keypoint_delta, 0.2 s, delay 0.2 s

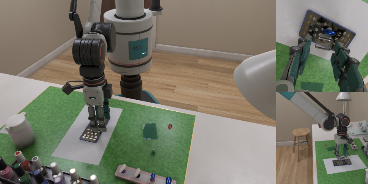R -134 497 518, 0 100 0, 7 0 100, 51. Camera 545, -1 59 81, 100 2 0

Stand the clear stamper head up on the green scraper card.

R500510500499500500500500500
